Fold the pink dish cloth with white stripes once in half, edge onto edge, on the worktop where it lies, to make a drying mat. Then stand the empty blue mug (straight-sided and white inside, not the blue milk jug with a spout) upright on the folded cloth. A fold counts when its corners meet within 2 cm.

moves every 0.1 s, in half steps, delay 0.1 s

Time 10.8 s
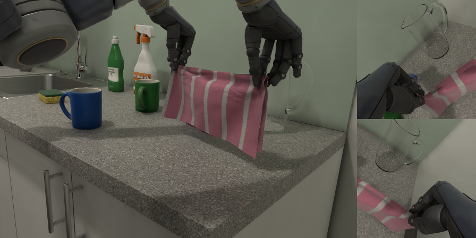C516 R540519392500600500579500561000t515536625i521548625m504547625r488547621l472591609e456498343 L502519441500600500421500439000t515463625i522450626m504450625r488453622l472451609e406488411

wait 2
R490520487 L488520488
R477542480e473528489 L477542480
R467554471 L467554471
R458558467 L458558467
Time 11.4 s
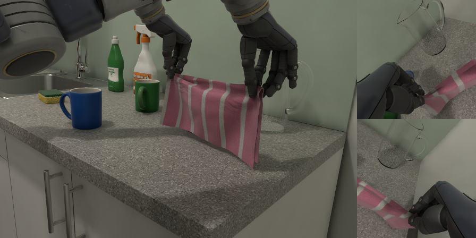C516 R536527389500600500579500561000t515536625i521548625m504547625r488547621l472591609e451504341 L498527438500600500421500439000t515463625i522450626m504450625r488453622l472451609e400494412

R454560462 L454560462
R454558462 L453556460e452542496
R453556460 L453554460e451538494
R453556460 L453556460e453540489
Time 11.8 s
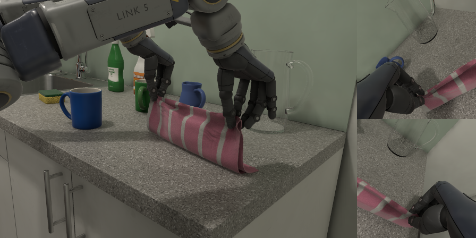C516 R527538382500600500579500561000t515536625i521548625m504547625r488547621l472591609e443513335 L489538431500600501421500439000t515463625i522450626m504450625r488453622l472451609e392502411

R455554461 L455554461
R459550464e464536457 L459550464
R463544469e469528462 L463542469
R468536473 L469534472
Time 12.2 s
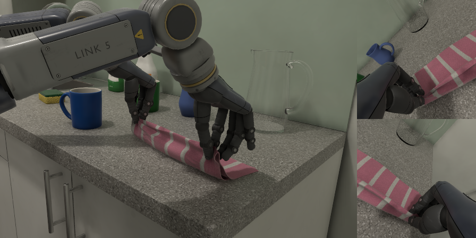C516 R516551374500600500579500561000t515536625i521548625m504547625r488547621l472591609e431524323 L478551423500600500421500439000t515463625i522450626m504450625r488453622l472451609e379513407

R476530476 L475528479
R480524481 L480524481
R488512488 L488514488
hold
